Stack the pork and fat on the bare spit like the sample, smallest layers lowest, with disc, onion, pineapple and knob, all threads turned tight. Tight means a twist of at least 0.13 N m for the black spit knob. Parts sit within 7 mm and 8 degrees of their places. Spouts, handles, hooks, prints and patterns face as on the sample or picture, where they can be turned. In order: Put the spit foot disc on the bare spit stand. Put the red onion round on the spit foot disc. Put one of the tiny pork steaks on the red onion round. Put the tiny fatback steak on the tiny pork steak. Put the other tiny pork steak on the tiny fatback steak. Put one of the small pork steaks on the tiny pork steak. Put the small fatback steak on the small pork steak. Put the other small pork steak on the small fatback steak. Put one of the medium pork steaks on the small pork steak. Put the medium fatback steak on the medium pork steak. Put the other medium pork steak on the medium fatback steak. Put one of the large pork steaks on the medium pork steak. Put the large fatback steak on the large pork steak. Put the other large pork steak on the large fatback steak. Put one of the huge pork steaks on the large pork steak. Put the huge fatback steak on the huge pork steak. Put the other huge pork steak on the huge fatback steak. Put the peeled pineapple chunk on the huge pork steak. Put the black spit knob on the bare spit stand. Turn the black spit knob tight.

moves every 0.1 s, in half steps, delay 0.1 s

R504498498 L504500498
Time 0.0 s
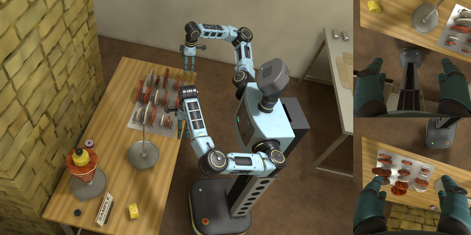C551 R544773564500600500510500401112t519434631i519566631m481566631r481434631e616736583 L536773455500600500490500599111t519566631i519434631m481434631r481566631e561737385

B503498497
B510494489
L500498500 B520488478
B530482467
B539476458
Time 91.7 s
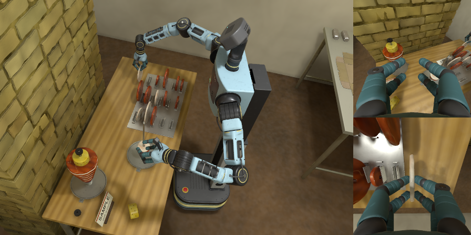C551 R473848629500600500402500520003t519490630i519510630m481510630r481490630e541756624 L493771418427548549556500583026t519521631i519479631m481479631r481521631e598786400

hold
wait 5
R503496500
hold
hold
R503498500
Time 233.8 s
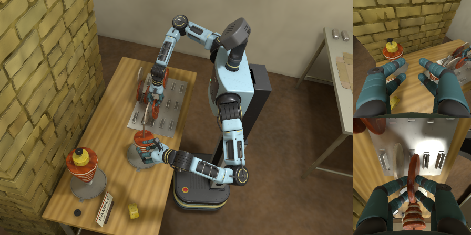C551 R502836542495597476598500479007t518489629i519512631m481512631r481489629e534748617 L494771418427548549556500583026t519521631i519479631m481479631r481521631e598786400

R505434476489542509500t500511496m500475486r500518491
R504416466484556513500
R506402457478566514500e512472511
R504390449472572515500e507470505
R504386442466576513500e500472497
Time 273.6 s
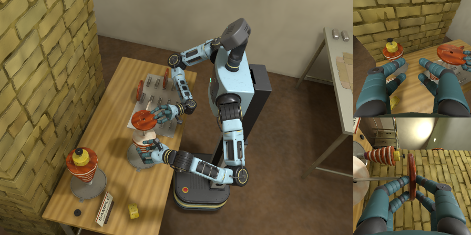C551 R502795482413487452513401504006t518489629i519512631m481511631r481489629e533788581 L494771417427548549556500583026t519521631i519479631m481479631r481521631e598786400

R500560503500502497500e510514490
R503576502503500492500e514518488
R503586502508500486500e516522492
R503584502511500481500e515518496
R502574501512500476500e512512496
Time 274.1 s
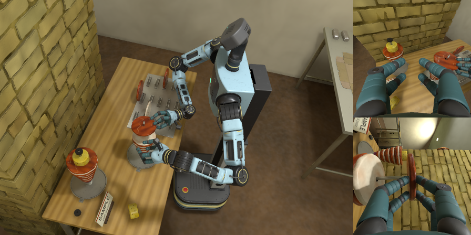C551 R502809482413491452509400502006t518489629i519512631m481511631r481489629e535792580 L494771417427548549556500583026t519521631i519479631m481479631r481521631e598786400

R502552501509500480500t500510497i500476487m500474485e507506497
R502534501508500486500t500507498i500482491m500480490r500514494
R503516502506500492500t500503499i500494497m500493497r500505498
R503506502502500497500t500499500i500501500m500501500r500499500
Rt500497500i500503500m500503500r500497500
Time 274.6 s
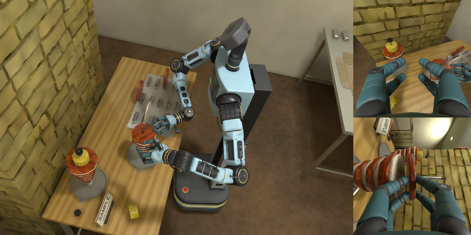C551 R502821482412506452496400495007t518489630i519513631m481511631r481488629e537793579 L494771417427548549556500583026t519521631i519479631m481479631r481521631e598786400

Rt500497500i500503500m500503500r500497500
R500498503
Rt500499500
Rt500499500r500499500
hold
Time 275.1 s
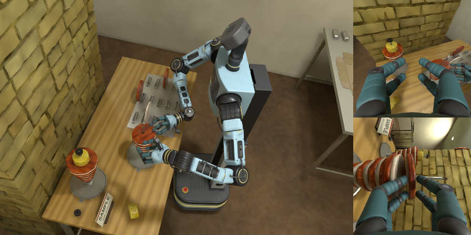C551 R502821482412507452495400495014t518486630i519516631m481515632r481485630e537793579 L494771417427548549556500583026t519521631i519479631m481479631r481521631e598786400

hold
R508498506
R517498510t500499500
R533496519
R546492528502500501500t500500499
R548486539513500499500
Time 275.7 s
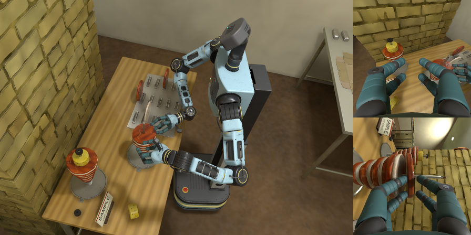C551 R505821483412507452495400495017t518483630i519517631m481515632r481483630e537794581 L493771417427548549556500583026t519521631i519479631m481479631r481521631e598786400

R540480548528500498500e492484536
R523474558547500496500t500500501i500501500m500503500r500501500e478466541
R505468565561498497500t500499502r500500501e470450545
R492464573574494496500t500498501i500502500m500503499r500499501e466434552
R482462578581488493500t500498501r500498501e463418555
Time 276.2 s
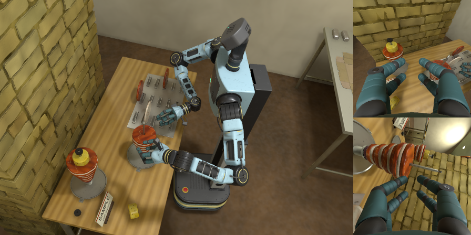C551 R511816496414525456493408461018t518483631i519518631m481518632r481483630e534787591 L494771417427548549556500583026t519521631i519479631m481479631r481521631e598786400

R473462586585484491500e466404562
R466466593587480488500e473392566
R459470599588474486500e485382573
R454476602585470484500e500380576
R451484607582464482500e518382579
